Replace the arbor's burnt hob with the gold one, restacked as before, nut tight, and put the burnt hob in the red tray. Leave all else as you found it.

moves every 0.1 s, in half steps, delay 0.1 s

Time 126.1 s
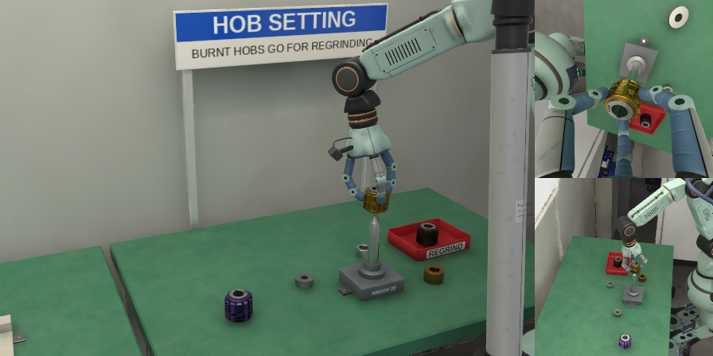C521 R560620546521597489495513599046t500467646i527516646m474514646e613524510

hold
R500502503497502497500i472477482
R500508503496506496500
R500516503496506496500
R500524503497504497500
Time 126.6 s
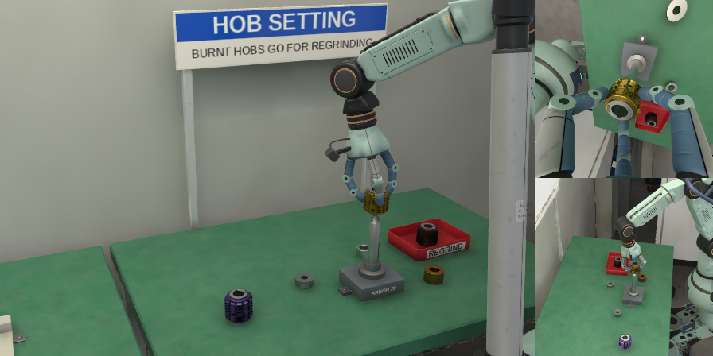C521 R560621547523597487500514599046t500467646i527516646m474514646e612525511

R500528503i473477483m530473477
R500530500500502500500
R501536499
R500542500
R500544500
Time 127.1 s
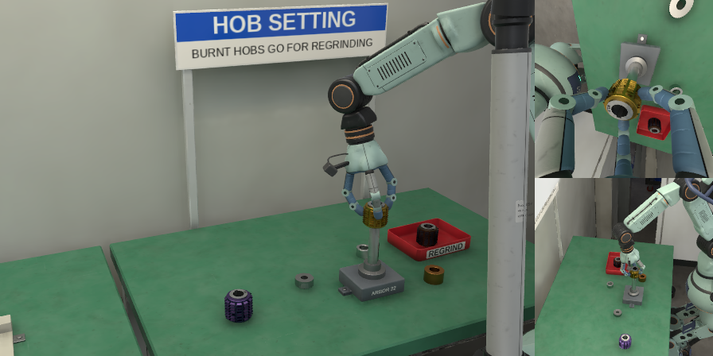C521 R560630547524596485502515599046t500467646i527515646m475514646e608528514

R500544500
R500542500
R500542500
R500544500i474478484m530472478
R500542500
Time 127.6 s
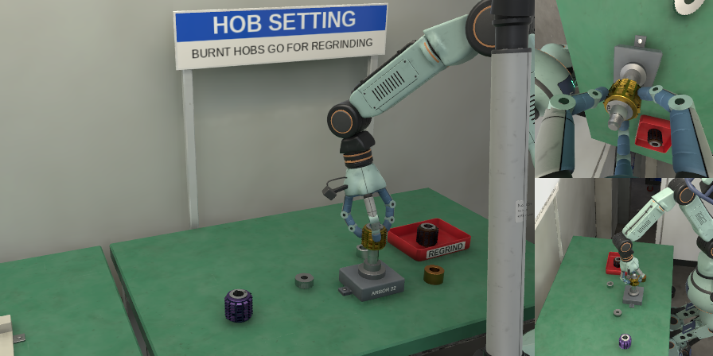C521 R560643547524596485502515599046t500467646i527515646m475514646e604531518

R500530500
R501522499t500525489i479485489m526481484
R500510500t500509497i493494497m508492496
R500502500t500499500i501500500m499500500
Rt500497500i503502500m497501500
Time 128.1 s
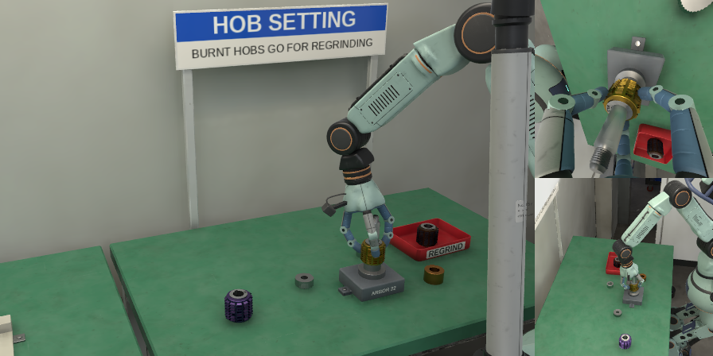C521 R560651547523596485502515599048t500466646i528515646m474514646e600534520

Rt500496500i504502500m496502500
Rt500492500i508505500m490506500
Ri507504501
Rt500497501m494504501
hold
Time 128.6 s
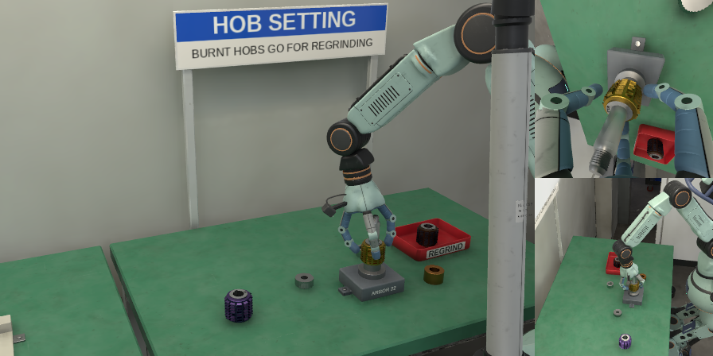C521 R560652547523596485502515599067t500457646i536520646m464520646e600534520

hold
R500488500500496503500t500499500i501501500m499501500
R501474499502492507500
R501452499506486514500
R501434499508480518500
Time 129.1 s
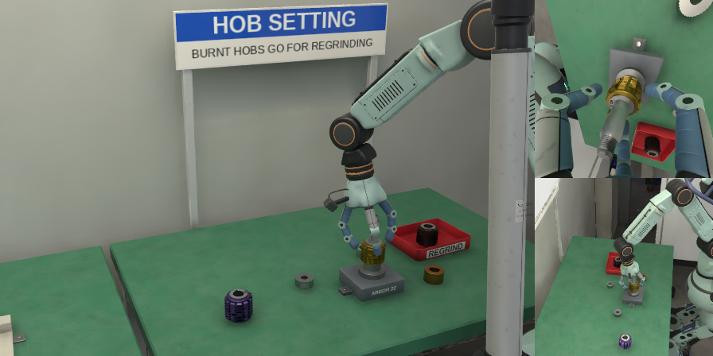C521 R560648547520597487497514599070t500457647i537521647m463522647e603532519

R503420500511476521500
R503416500510474522500
R501426501510476519500
R502444510508478515500
R502468531503480508500
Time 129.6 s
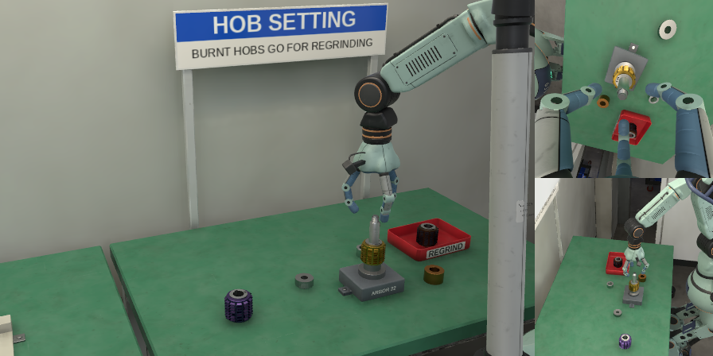C521 R560626548502600500472501596071t500456647i537521647m462522647e622521505

R502488555500478503500t500505500i496498500m504497500
R502500579500474500500
R502508596500468500500t500505500i496498500m504498500
R504520598500466500500t500506500i495497500m505498500
R503532589501464501500t500506500m505498500
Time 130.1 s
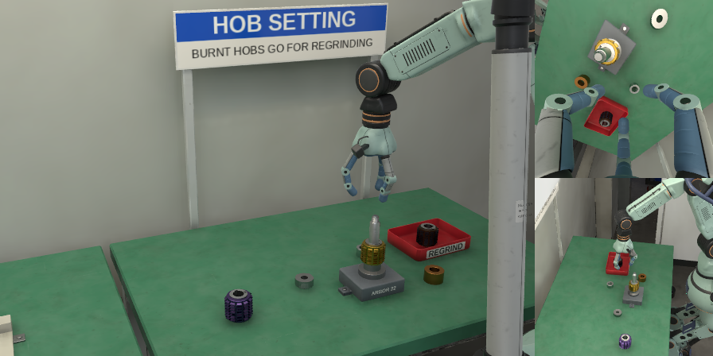C521 R560627569500600499447501585060t500462647i533519647m467519647e616526515

R504544571503466500500t500501500i499499500m501499500
R501554552503468500500t500509498i489494497m511494497
R501574535500466500500t500502500i499499500m501499500
R501592523500466500500t500508498i491495497m509494497
R501598511503466500500t500497501i503502501m497502501
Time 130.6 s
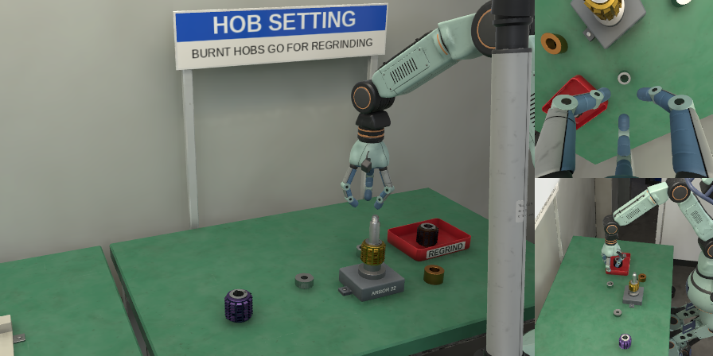C521 R561642582500600499425501566045t500470646i527515646m473515646e610533525

R500590503503470500500
R500566500501480501500t500495501
R501540499500488500500m498501501
R501518499500494500500
hold
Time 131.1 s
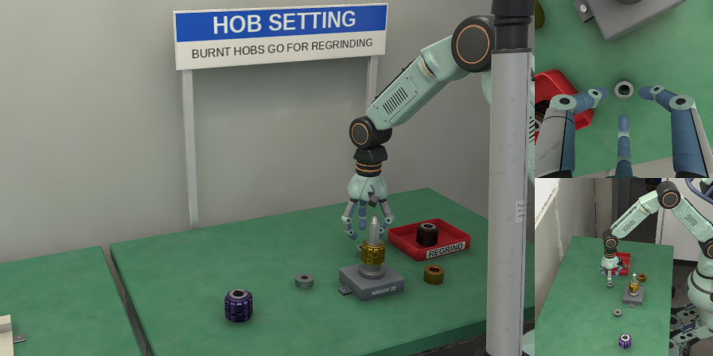C521 R561660583500600500413501549050t500467647i529517646m471517647e604540533

hold
hold
R499512499t500503499i497498499m504498499
R499526499t500510497i489494496m512493496
R499538499t500504499i495497499m506497498
R499542499t500509498i489494497m511494496
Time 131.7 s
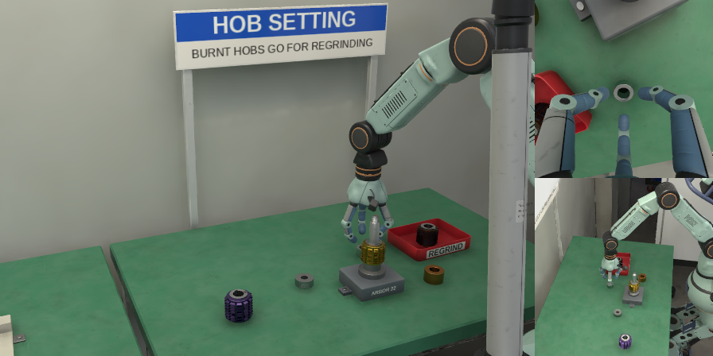C521 R561663583500600500413500549043t500470646i525515645m475515646e603542534

R500538500t500501502i500500503m500500503
R500528500t500501502m499500503
R500522497t500496501i504502502m497501504
Rm497501504
R501520496t500498500
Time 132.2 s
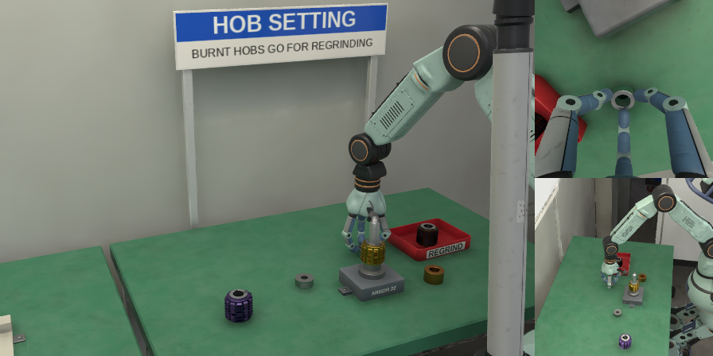C521 R560669584499600501413499549032t500472647i522513647m484509642e601545536

Rt500507499i493496498m499501503
hold
Rt500507498i493496498
hold
hold
hold
